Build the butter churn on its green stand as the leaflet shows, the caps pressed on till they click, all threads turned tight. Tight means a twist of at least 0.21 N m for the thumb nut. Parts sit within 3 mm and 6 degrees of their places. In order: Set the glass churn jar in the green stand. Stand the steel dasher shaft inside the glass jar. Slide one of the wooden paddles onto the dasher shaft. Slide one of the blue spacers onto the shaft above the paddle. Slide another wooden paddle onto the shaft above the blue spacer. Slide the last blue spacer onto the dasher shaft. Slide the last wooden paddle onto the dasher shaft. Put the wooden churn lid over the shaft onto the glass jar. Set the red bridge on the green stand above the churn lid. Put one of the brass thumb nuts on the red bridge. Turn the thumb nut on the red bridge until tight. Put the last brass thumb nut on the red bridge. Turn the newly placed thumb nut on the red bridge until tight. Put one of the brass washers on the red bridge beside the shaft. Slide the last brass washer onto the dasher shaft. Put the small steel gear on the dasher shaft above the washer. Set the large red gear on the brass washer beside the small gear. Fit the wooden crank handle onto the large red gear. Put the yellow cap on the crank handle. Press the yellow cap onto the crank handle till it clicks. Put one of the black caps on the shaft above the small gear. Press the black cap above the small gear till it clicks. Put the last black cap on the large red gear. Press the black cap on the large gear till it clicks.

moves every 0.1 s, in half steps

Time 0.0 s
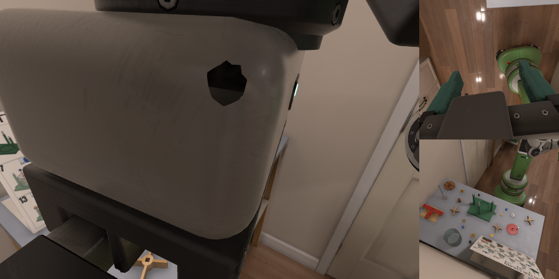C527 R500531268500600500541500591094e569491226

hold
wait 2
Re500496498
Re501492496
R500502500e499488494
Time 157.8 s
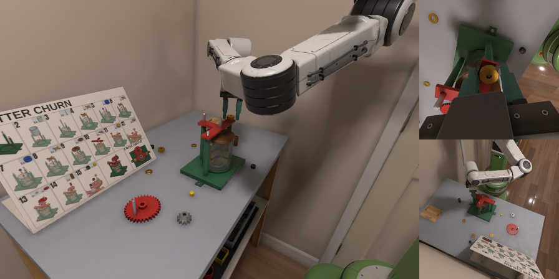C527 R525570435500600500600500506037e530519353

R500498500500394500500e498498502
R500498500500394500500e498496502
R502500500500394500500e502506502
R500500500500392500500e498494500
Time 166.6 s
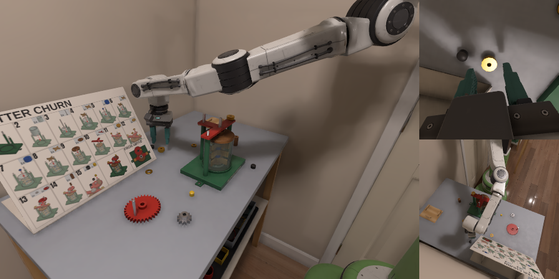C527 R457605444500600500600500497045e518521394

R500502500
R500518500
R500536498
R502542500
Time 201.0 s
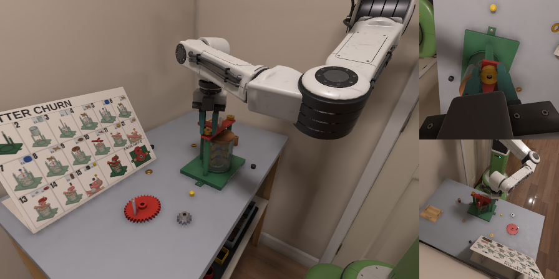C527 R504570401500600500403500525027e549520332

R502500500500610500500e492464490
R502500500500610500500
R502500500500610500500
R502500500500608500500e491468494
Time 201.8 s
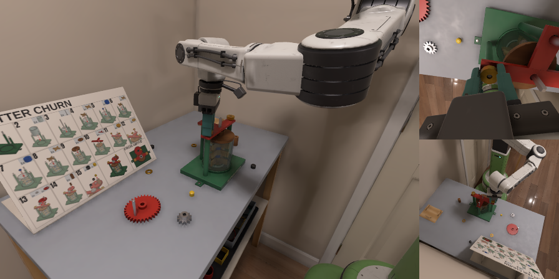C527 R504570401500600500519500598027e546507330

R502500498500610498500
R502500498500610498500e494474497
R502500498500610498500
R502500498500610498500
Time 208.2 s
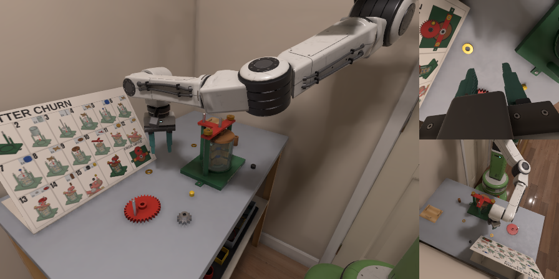C527 R464593406500600500595500531043e530521355

R452558507500426502500
R456556508500428500500
R458552504500434502500
R469540504500450502500
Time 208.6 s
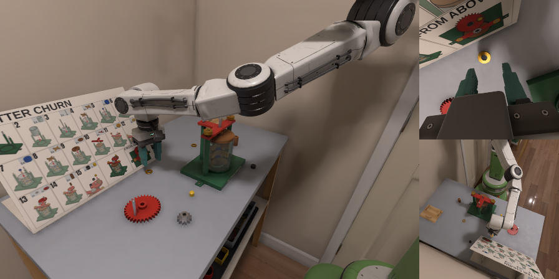C527 R455605407501600500568500573043e526526368

R479524504500466502500
R489510502500484502500
hold
hold
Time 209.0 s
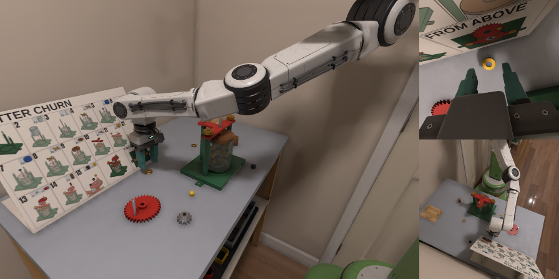C527 R453608407500600500560500580043e525527372

R500500500500500500500
hold
R500498502
hold
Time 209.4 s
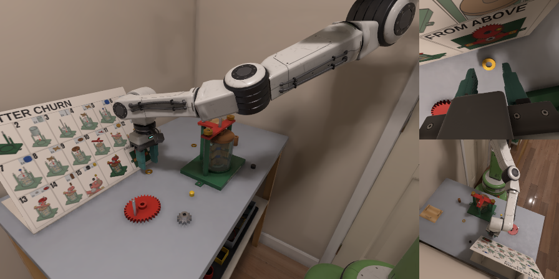C527 R453608407500600500560500580043e525527372

hold
R500516498
R500532498
R502538498
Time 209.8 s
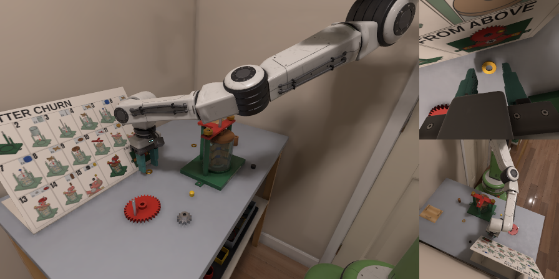C527 R453612407500600500560500580043e525528374

R500532500
R500520500
hold
hold
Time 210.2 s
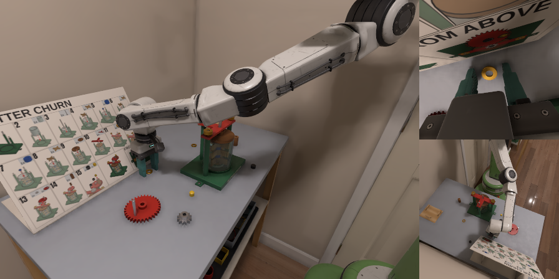C527 R453616407500600500560500580043e525530376

R500500500500500500460
R500500500500500500460
R500498500500500500460
hold
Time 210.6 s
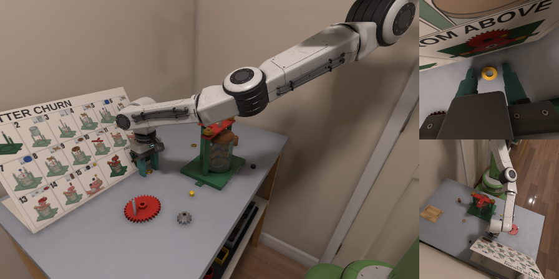C527 R453616407500600500560500580039e525530377

hold
R502500500500500500465
hold
hold
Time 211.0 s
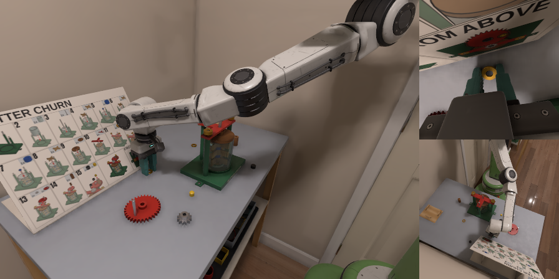C527 R453615407500600500560500580024e525530376

hold
hold
hold
hold
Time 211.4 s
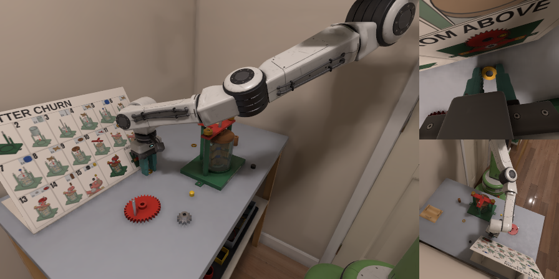C527 R453615407500600500560500580024e525530376

R502480500e499488485
R506458503
R520434510502498500500
R541420518
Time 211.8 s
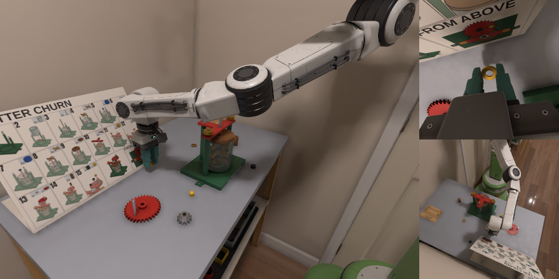C527 R456605409499600500559500580024e525527370

R555412523500496500500
R562410528e512476447
R564410528500496498500e509472455
R564410528e504472466
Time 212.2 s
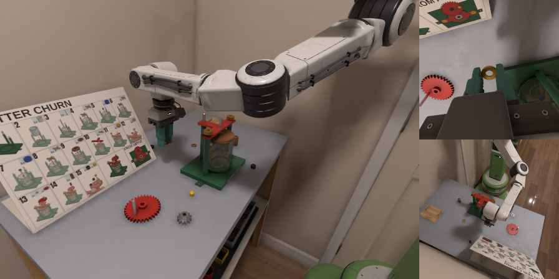C527 R469586414499600500557500582024e529523358

R561410530500496498500
R563410530
R563410530500496498500
R565414531500496498500
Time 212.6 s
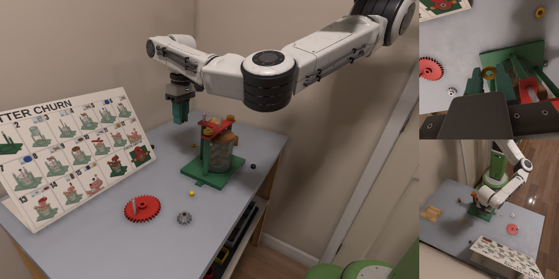C527 R482568421499600501555500583024e529518353

R571428534498496498500e490462490
R575448535498496498500e487454491
R564470528500496498500e493474497
R545488523
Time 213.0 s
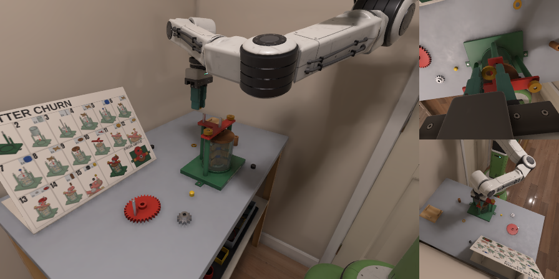C527 R496558427500600500553500585024e528511352

R524498513
R509500506500500500500
hold
hold
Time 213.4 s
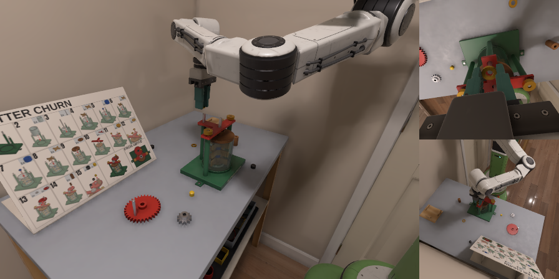C527 R498558428500600500553500585024e528512352

hold
R502502498
R505506497
R507508495
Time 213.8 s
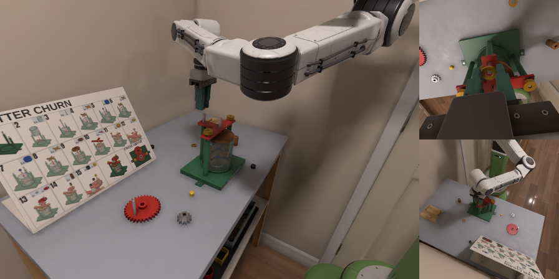C527 R498559428500600500553500585024e528512352

R507508495
R507508495
R507508497
R507508497
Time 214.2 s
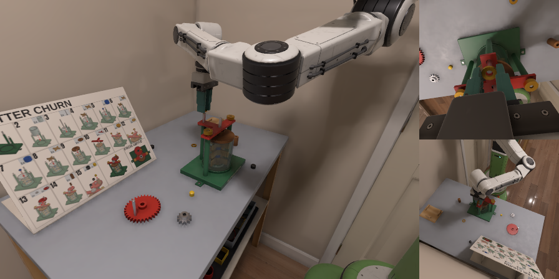C527 R500561427500600500553500585024e529513351

R505510497
R503510496
R500512498
R500512500
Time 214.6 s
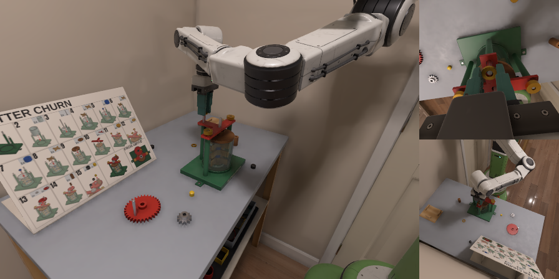C527 R500564426500600500553500585024e530515350

hold
R502502500
hold
R500500500
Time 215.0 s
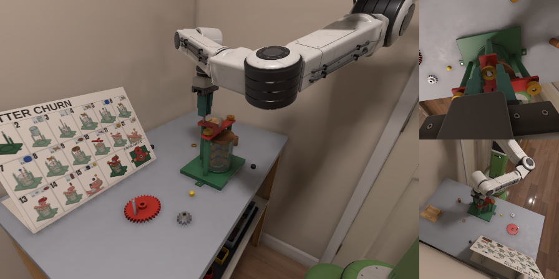C527 R500564427500600500553500585024e530515350

hold
R500508500
R500522500
R500530500
